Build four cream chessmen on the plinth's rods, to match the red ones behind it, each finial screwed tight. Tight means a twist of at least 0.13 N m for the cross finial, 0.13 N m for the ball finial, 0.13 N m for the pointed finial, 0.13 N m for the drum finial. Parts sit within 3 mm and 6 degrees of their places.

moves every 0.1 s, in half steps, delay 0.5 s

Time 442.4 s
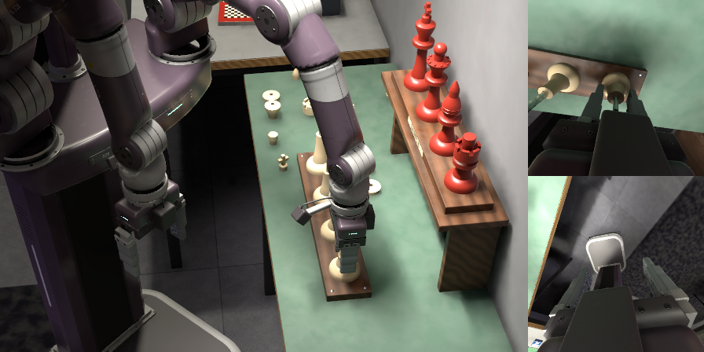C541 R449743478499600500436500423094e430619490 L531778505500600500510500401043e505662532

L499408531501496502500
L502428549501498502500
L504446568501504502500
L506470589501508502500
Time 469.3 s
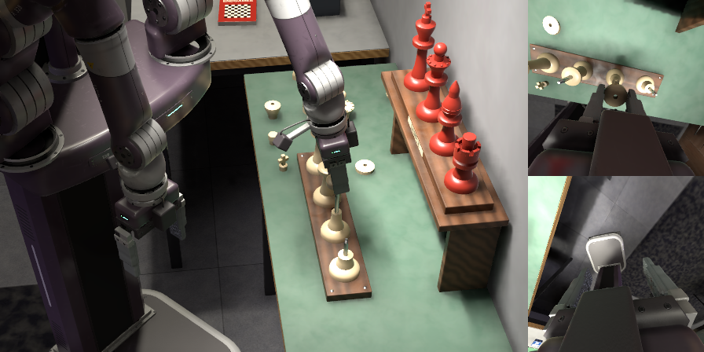C541 R449742478499600500436500423094e430619490 L529752530517599503514500401040e488639556

L498508501
L498508501
L498510501
L498510501
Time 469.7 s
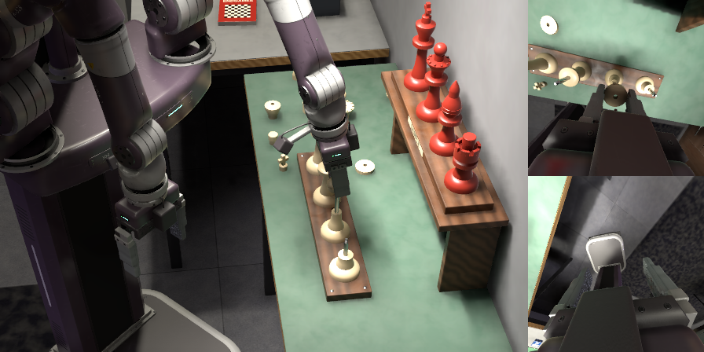C541 R449743478499600500436500423094e430619490 L529754530517599503514500401040e489640555

L498508501499500498500
hold
hold
hold
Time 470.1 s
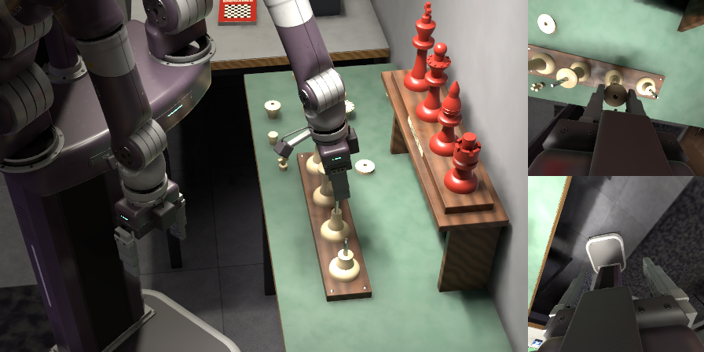C541 R449743478499600500436500423094e430619490 L529756530517599503514501401040e490642554

Re512496493 L499516498
L499536498
L500548500
L500550500
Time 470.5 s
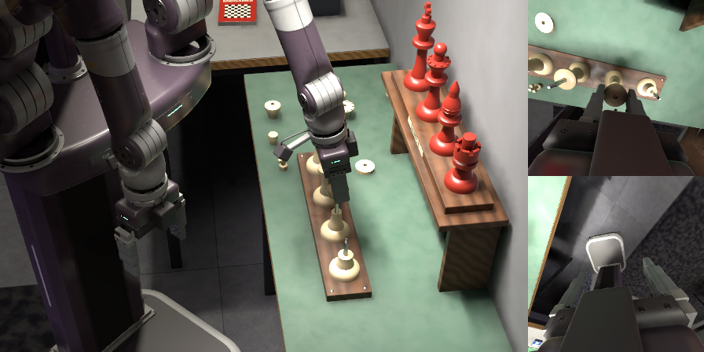C541 R449742478499600500436500423094e430619490 L529758530517598503514500401040e490643554

L499536498
L499520498
hold
hold
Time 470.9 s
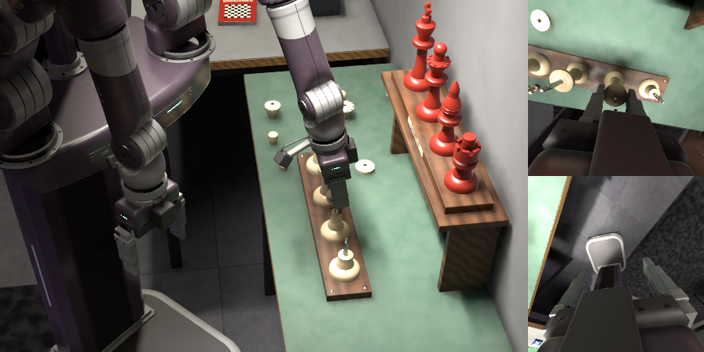C541 R449743478499600500436500423094e432619489 L529763530517599503514501401040e492645552

hold
L498498501
hold
hold
